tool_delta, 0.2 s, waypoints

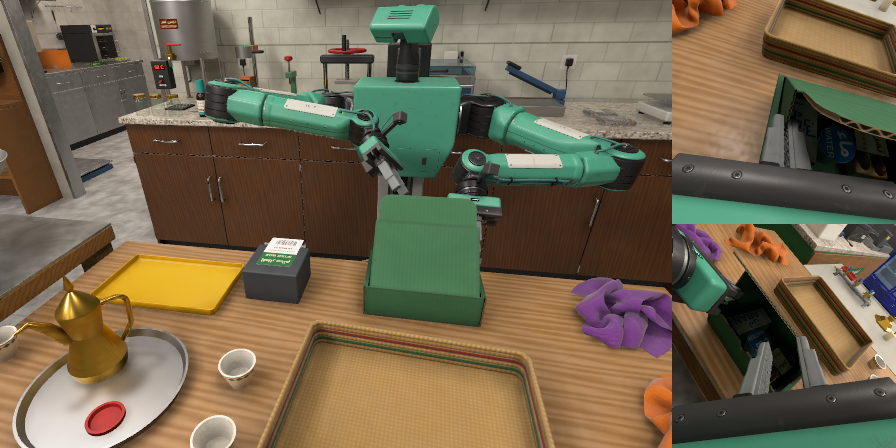R 132 325 778, 33 42 -84, -57 -63 -53, 27. L 277 421 675, -15 53 -83, -99 -6 14, 2. Base. Camera 529, -1 47 88, 100 2 0

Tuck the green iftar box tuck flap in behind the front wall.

R513503505511505477503 L499499501500499500501 B500500500
